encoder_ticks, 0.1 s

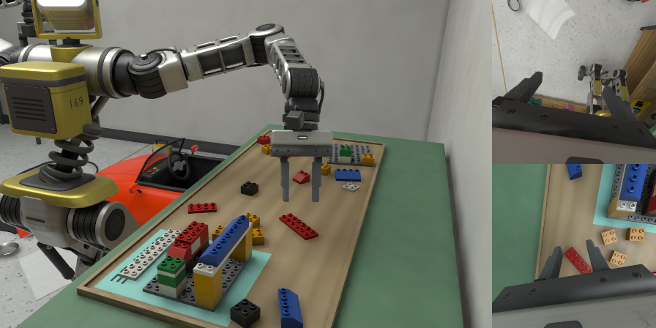R joints 117 56 76 97 73 57 8, -142 -650 926, -37 -13 -92, -33 94 0, 44. L joints 14 113 12 118 123 -101 31, 288 364 1073, 0 0 -100, 0 -100 0, 110. Torso joints 339. Base. Camera -844 -800 1272, 87 32 -37, 35 -94 0
3375,2689,2912,3152,2884,2700,2137,44,2209,3336,2185,3391,3450,896,2401,110,339,0,0,2048

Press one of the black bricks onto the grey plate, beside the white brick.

3362,2788,2891,3089,2880,2700,2226,44,2209,3336,2186,3391,3450,896,2401,110,339,0,0,2048
